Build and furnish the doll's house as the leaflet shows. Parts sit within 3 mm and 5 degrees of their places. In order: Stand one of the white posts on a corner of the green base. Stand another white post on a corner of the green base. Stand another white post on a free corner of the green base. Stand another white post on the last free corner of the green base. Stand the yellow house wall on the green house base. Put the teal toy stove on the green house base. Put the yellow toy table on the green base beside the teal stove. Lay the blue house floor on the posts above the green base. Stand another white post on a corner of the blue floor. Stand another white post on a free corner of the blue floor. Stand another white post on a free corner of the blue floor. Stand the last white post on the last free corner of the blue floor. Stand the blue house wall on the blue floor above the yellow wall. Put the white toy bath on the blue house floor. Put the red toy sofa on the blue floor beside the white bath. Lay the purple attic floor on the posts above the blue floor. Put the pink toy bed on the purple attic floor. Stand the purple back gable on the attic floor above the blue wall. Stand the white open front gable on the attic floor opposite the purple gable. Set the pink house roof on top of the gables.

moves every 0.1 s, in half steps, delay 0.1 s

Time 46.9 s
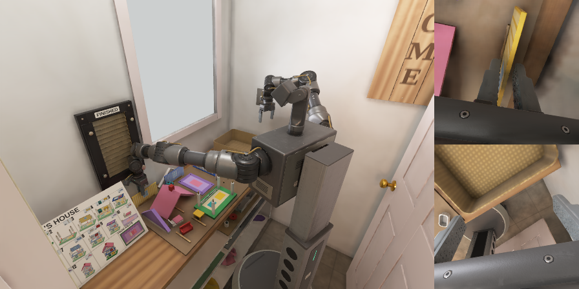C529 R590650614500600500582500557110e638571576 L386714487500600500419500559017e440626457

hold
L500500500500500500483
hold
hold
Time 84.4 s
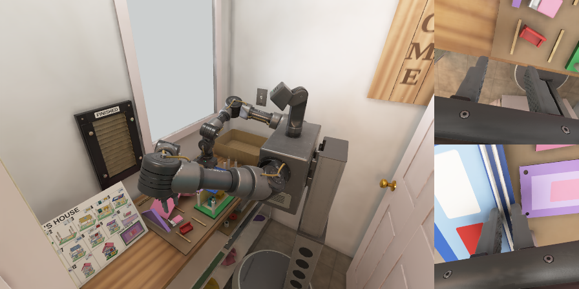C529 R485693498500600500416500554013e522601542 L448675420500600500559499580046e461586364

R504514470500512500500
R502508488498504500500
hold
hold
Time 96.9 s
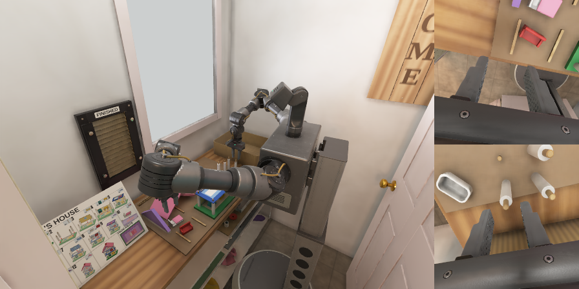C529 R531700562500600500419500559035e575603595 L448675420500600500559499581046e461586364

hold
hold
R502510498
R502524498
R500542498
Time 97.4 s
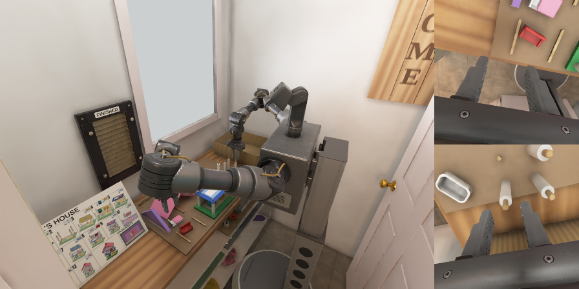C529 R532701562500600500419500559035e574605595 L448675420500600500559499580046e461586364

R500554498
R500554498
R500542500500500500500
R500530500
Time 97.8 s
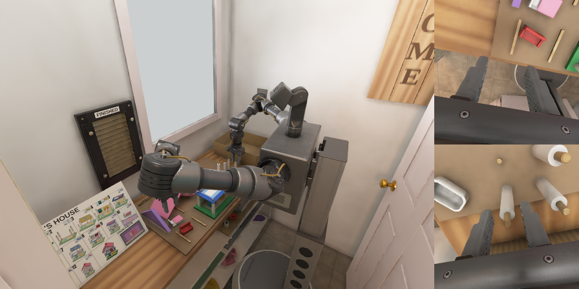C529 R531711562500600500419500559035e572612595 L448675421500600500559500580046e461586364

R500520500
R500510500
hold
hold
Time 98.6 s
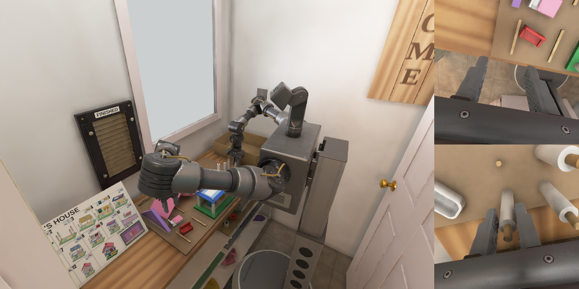C529 R532715562500600500419500559018e571614595 L448675420500600500559499581046e461586364

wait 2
R500496500
R500482498
R499466494e499468496
R497450469e487460490
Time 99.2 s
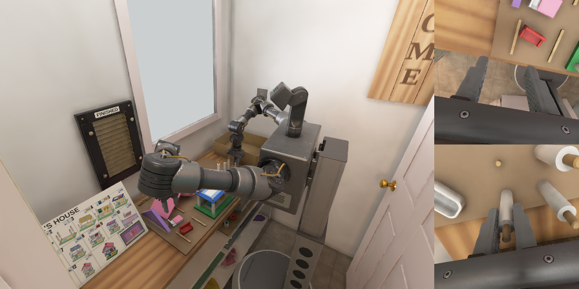C529 R531713562500600500419500559017e572611595 L448675421500600500559500580046e461586364

R493440440e469456479
R488442415
R484448405
R483452396
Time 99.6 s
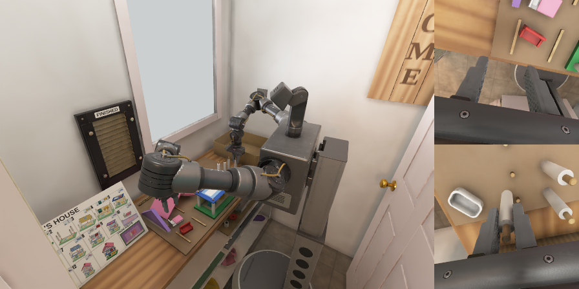C529 R530701549499600500419499559017e562603589 L448675420500600500559500581046e461586364

R483454396
R485454397e429456433
R487454397e434452425
R487452397e439454422
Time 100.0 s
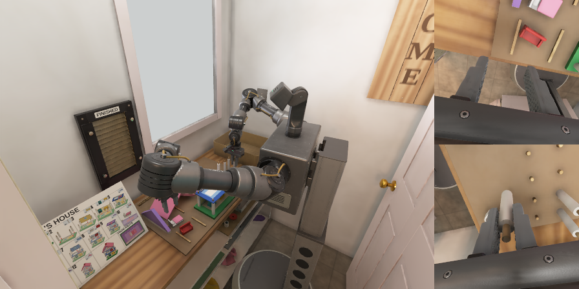C529 R526693530500600500419500559017e550597579 L447675421500600500559500581046e461586364

R485452397e445456421
R485456401e451460420
R485462411e461466423
R490480432e470480445
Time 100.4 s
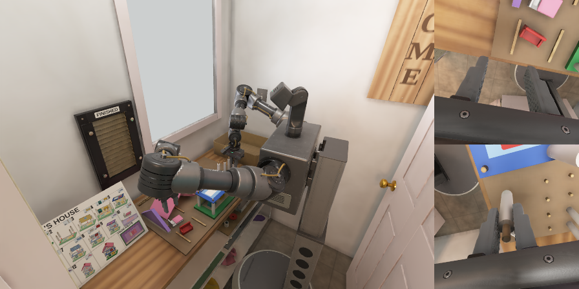C529 R523682506500600500419500559017e536585558 L448675420500600500559500580046e461586364

R494500457
R499508482
hold
hold
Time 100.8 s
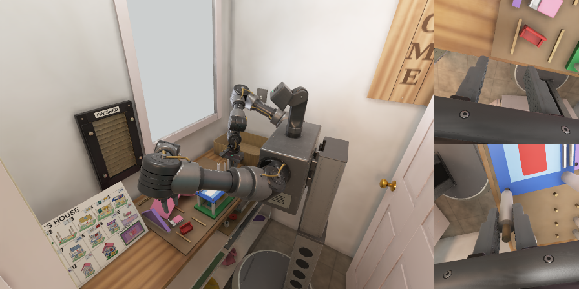C529 R522682498500600500419500559017e533585553 L448675420500600500559499580046e461586364

hold
hold
R500502500
R500506500
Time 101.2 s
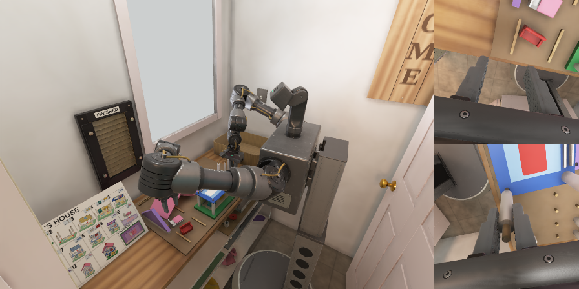C529 R522682498500600500419500559017e533586553 L448675420500600500559499580046e461586364

R500510500
R500510500
R500510500
R500510500
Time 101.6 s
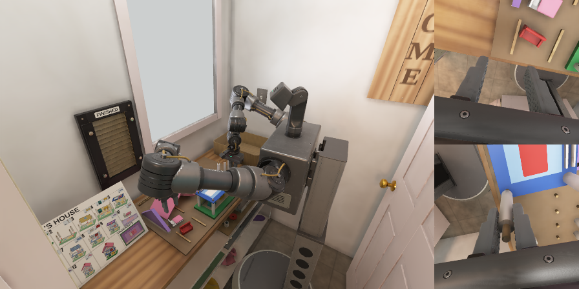C529 R522684498500600500419500559017e532587553 L448675420500600500559499581046e461586364

R500510500
R500510500
R500510500
R500510500
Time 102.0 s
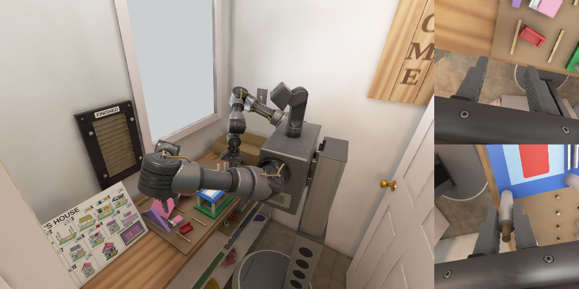C529 R522686498500600500419500559017e531589553 L448675420500600500559499581046e461586364

R500506500
hold
hold
R502502500
R502504500500500500512
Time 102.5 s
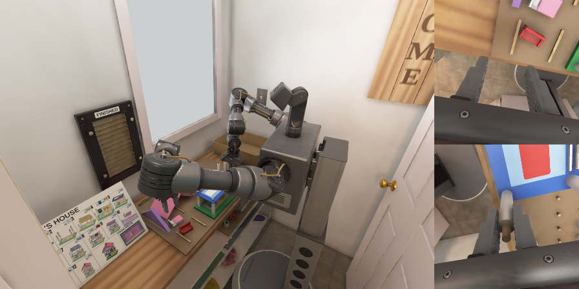C529 R521687498500600500419500559017e531590553 L448675420500600500559499580046e461586364

R502504500
hold
hold
R500498500
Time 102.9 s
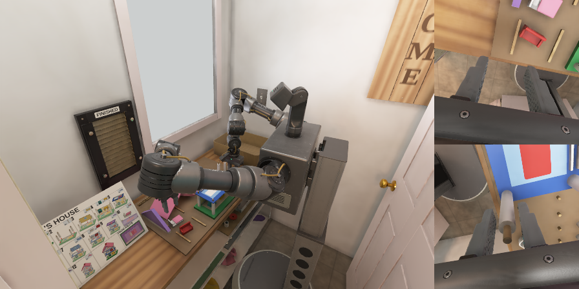C529 R522688498500600500419500559029e530591552 L448675420500600500559499580046e461586364

R500484500
R502466502
R505440509
R511424522500498500503
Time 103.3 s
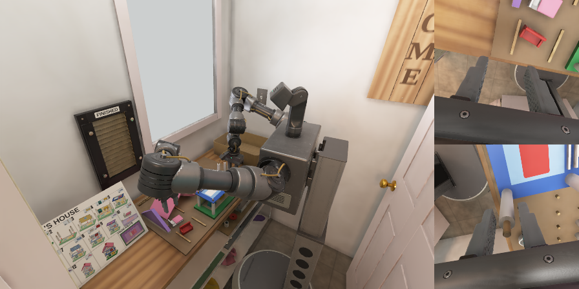C529 R522684499500600500419500559029e532588553 L447675420500600500559499580046e461586364

R523438552500488500500
R535470580500478500505e570476575
R540502597498472500500e572502586
R541522601500470500500
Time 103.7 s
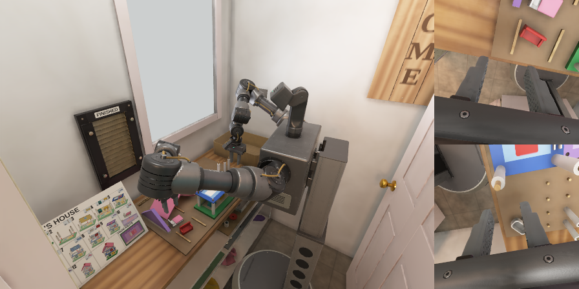C529 R527673511499600500414500550034e547579567 L448675420500600501559499581046e461587364

R541530601500472500500
R542530597500472498500
R542530597500472498500
R542530599502470500503e590524564
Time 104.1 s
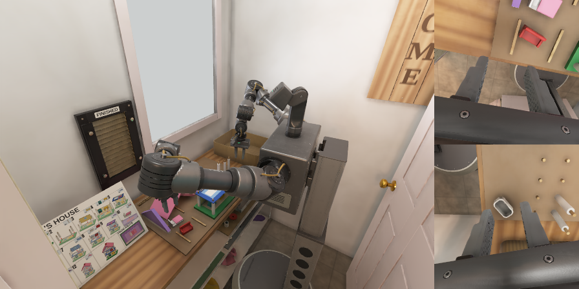C529 R536678531500600499405500531034e563588585 L447675420500600501559499580046e461586364

R542530599502470500500e593512552
R542530599502470500500e598522551
R542532597502470500500e600536549
R541536593502472500500
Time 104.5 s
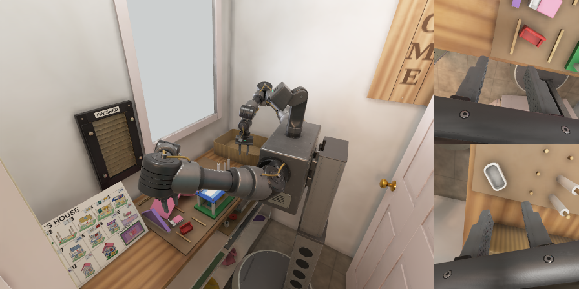C529 R545685552500600499401500511037e584593596 L448675420500600501559499580046e461586364

R534550582500476500500
R527560563500480500500
R517556537502488500500
R508542517
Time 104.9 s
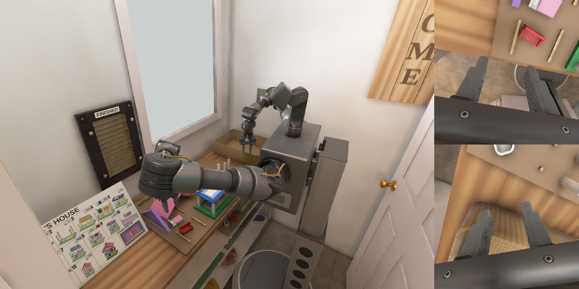C529 R551694566500600499400500496037e595601600 L448675421500600500559499581046e461586364

R501522504
hold
hold
R500500500
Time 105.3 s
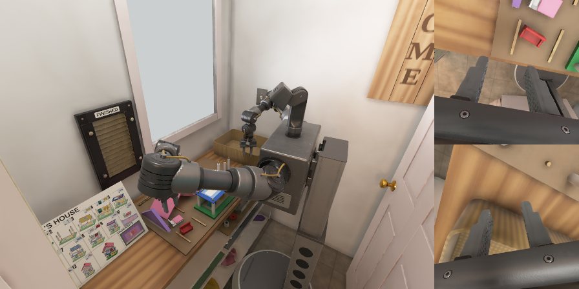C529 R552700568500600500400500494037e596606601 L448675420500600500559499581046e461586364

hold
B500500504
B500500516
B500500534
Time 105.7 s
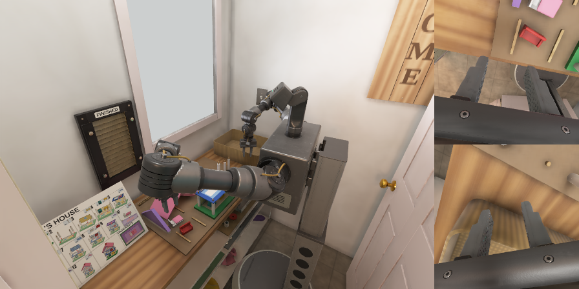C529 R552700568500600500400500493037e596606601 L448675420500600500559500581046e461586363

R497498495 L501500496 B500500550
L499500494 B500500560
R497498495 L499500494 B500500565
L501500496500498500500 B500500566
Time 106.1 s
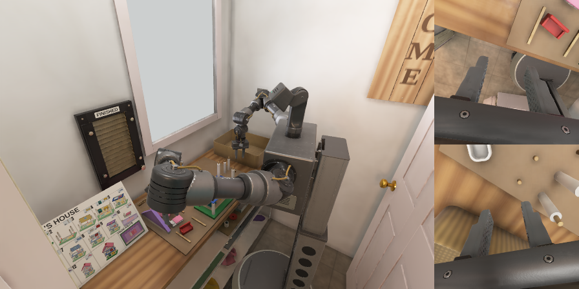C529 R532700560500600500402500478037e566606599 L453675398500600500546500589046e478586341

B500500561
B500500550
L501498504 B500500536
R502500502 L499500504 B500500518
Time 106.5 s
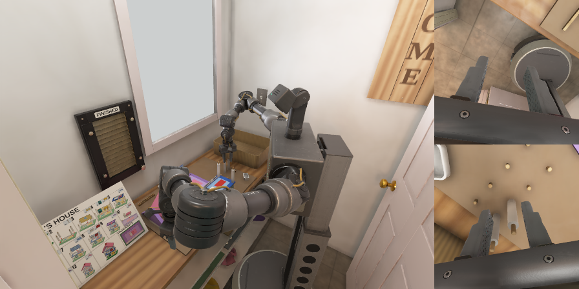C529 R513700548500600500408500461037e542606593 L463675374500600501529499596046e495586324

hold
R503502505 L499498506
L499498504500502500500
hold
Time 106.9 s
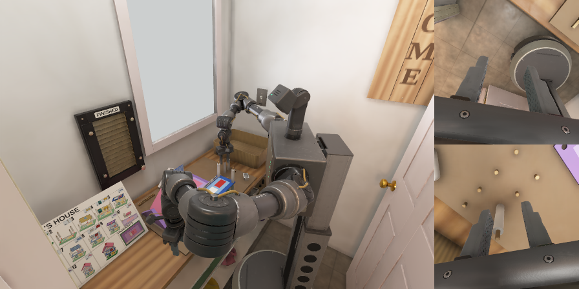C529 R511700547500600500408500460037e541606593 L464675373500600500527500596046e496586324

hold
hold
hold
R500500502
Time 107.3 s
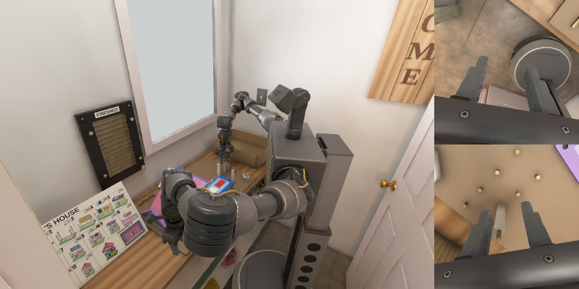C529 R511700547500600500408500460037e541606593 L464675372500600501528499596046e496586324

hold
hold
R502498512500492500500
R502496531500482500500
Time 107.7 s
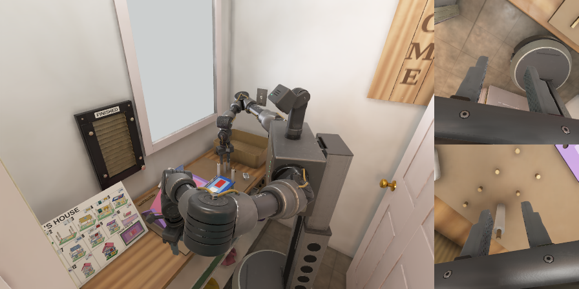C529 R511700547500600500408500460037e542606593 L464675373500600501528499596046e496586324

R503496547500474500500
R506496555500470500500
R505502549500472500500
R503504537500480500500
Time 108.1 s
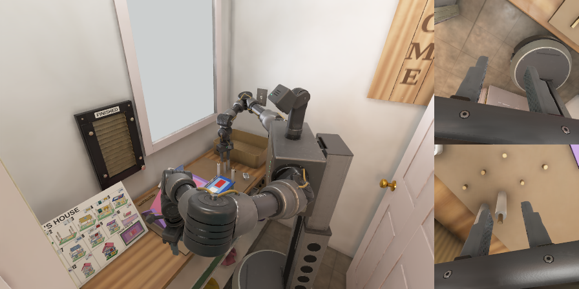C529 R512699556500600500416500445037e549607597 L464675373500600501528499596046e496586324

R501504520500490500500
hold
hold
hold
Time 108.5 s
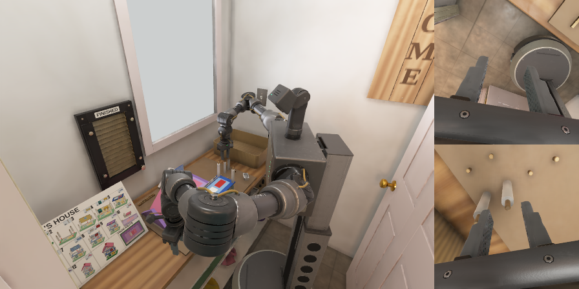C529 R512700561500600500422500438037e554608599 L464675373500600501528499596046e496586324

R500510498
R498524498
R498542500
R498554500
R500554500e484520496
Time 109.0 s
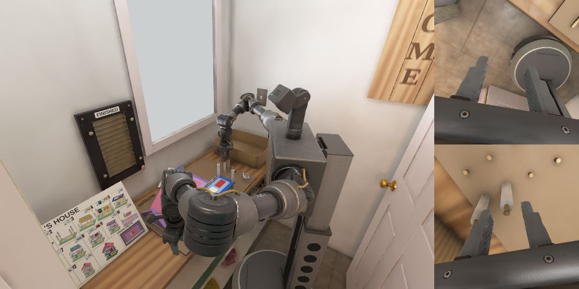C529 R512706561500600500422500438037e551612599 L464675373500600501528499596046e496586324

R500542500e485516494
R500530500e494518499
R502520500e502522502
R502510500e504514503
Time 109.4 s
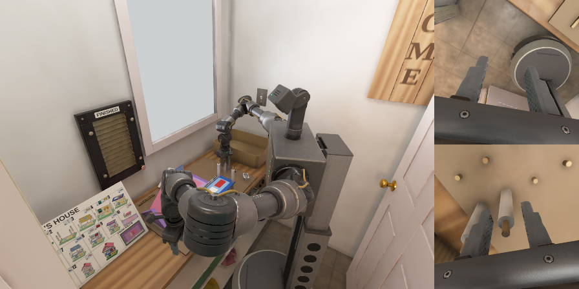C529 R512714560500600500422500438037e549615598 L464675373500600501528499596046e496587324

Re500502500
hold
R500498500500500500472
hold
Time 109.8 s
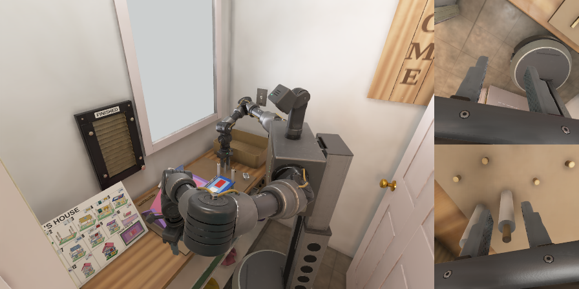C529 R512715561500600500422500438037e549616598 L464675373500600501528499596046e496586324

R500500500
hold
hold
hold
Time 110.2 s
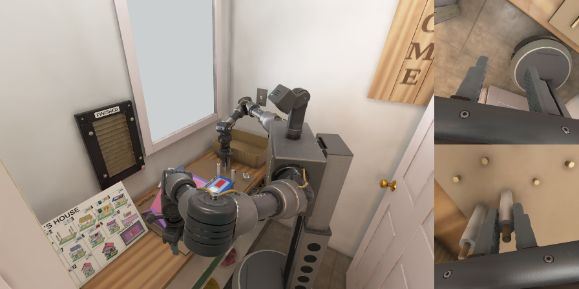C529 R512715561500600500422500438017e549616598 L464675373500600501528499596046e496586324

R500498500
R500484500
R500466500
R499442496
R496422487
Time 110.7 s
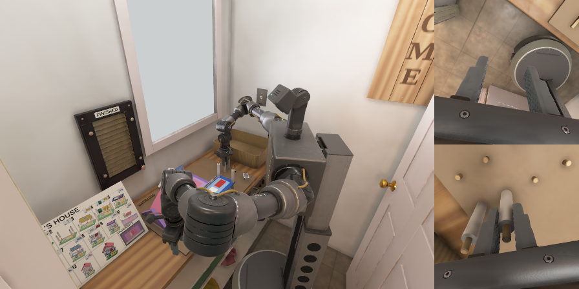C529 R512712561500600500422500438017e550615599 L464675373500600501528499596046e496586324

R486410470
R477416450
R468434430e437448460
R462454415e421452448
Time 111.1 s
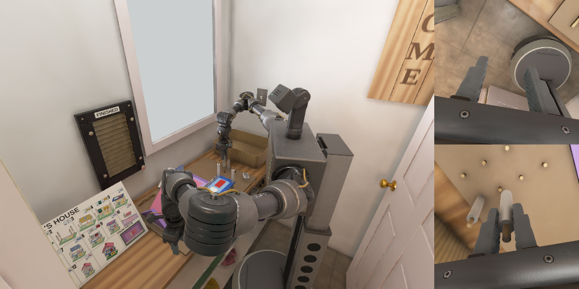C529 R509695555499600500422499438017e548606597 L464675373500600501528499596046e496586324

R457470407e414458439
R456476404e414450424
R456478404e419452419
R456478402
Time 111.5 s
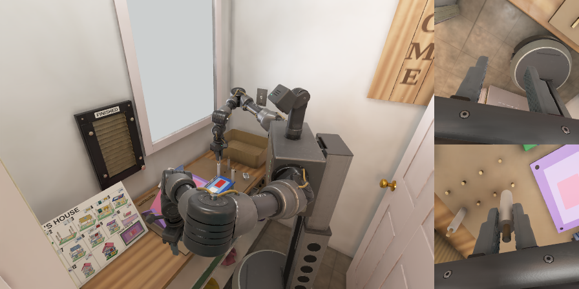C529 R501687537500600500422500438017e531596584 L464675373500600501528499596046e496586324

R456478402
R456480402
R456480404
R456478402
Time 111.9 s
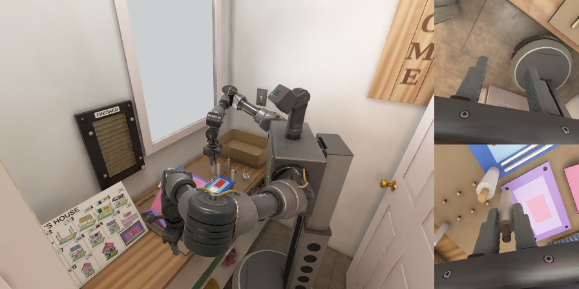C529 R490683514500600500422500438017e513589563 L464675373500600501528499596046e496586324

R458478405e455480410
R458478405
R456480402
R458484405
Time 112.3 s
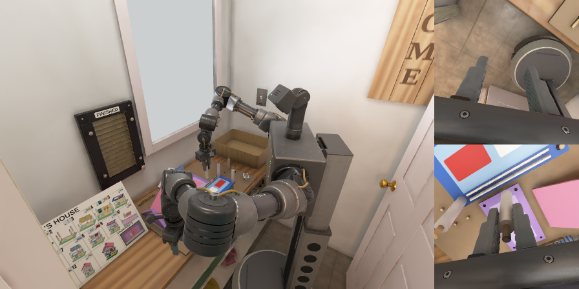C529 R482679497500600500422500438017e506586549 L464675373500600501528499596046e496587324

R459498411
R463512422
R477524450
R489528476
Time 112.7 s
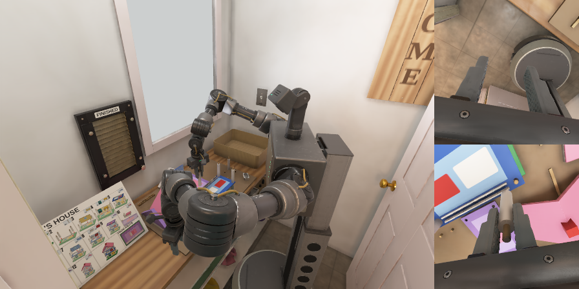C529 R473678476501600500422500438017e498589528 L464675372500600501528499596046e496586324

R497520495
hold
hold
hold
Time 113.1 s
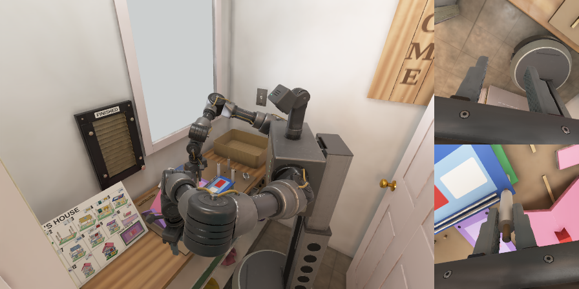C529 R472682475500600500422500438017e497591527 L464675373500600501528499596046e496586324

hold
R500502500
R502506500
R502508500
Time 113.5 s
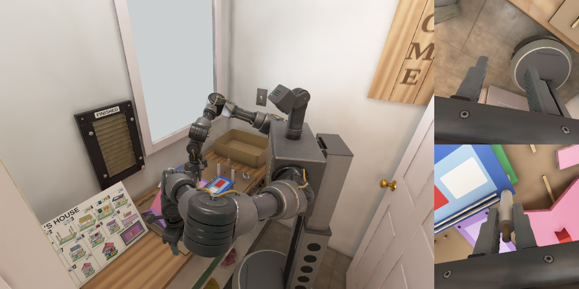C529 R472682475500600500422500438017e497591527 L464675372500600501528499596046e496587324

R500510500e500498498
R500510500e498502498
R500510500e498504500
R500510500
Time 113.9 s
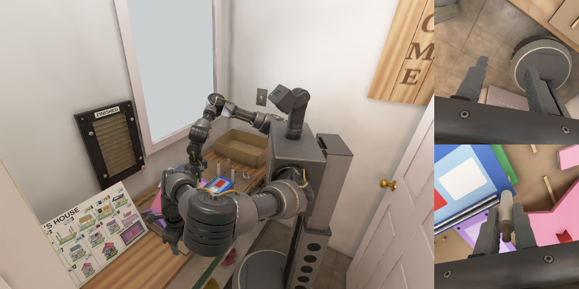C529 R472684475500600500422500438017e497591527 L464675373500600501528499596046e496586324

R500510502
R500510500
R500510500
hold
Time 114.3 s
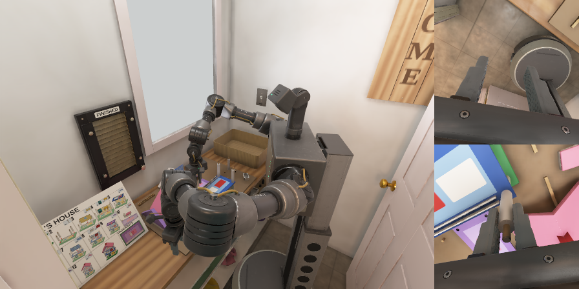C529 R472686475500600500422500438017e496593527 L464675373500600501528499596046e496586324

R502502500
hold
hold
R500500500
hold
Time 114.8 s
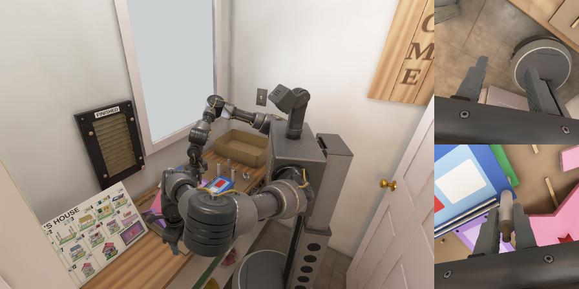C529 R472687475500600500422500438017e496593527 L464675373500600501528499596046e496586324

R500502502
R500502502500500500512
R500502502
hold
hold
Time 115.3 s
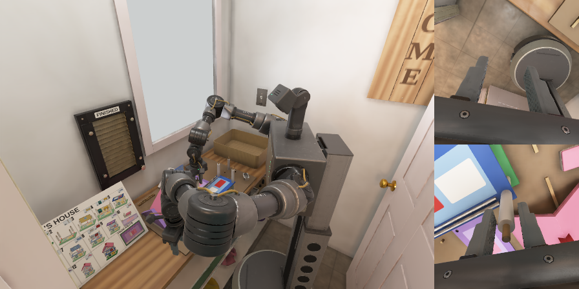C529 R472687475500600500422500438029e496594527 L464675373500600501528499596046e496586324

R500498500
R500484500
R500464500
R502434500
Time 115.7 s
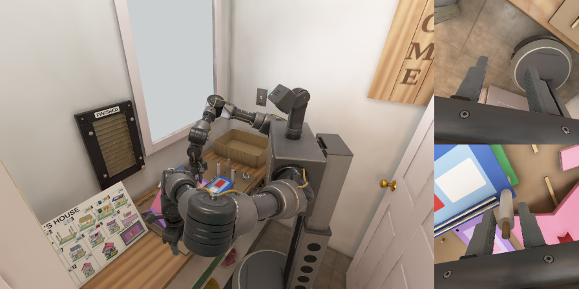C529 R472684475500600500422500438029e497591527 L464675373500600501528499596046e496586324

R503414505
R511404520500494500500
R522412542500488500504e543428539
R534452570500482500500e545446563
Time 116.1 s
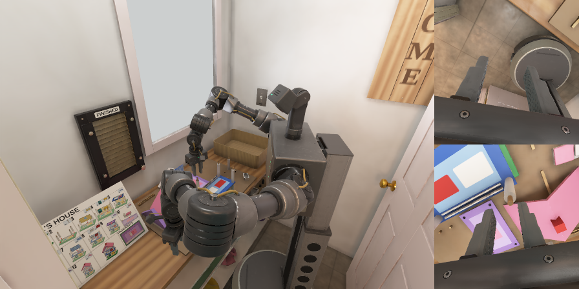C529 R473668478500600500424500436029e501583529 L464675372500600501528499596046e496586324

R543494589500474500507
R546522598500470500500
R546534600500470500500
R546540596500470498500
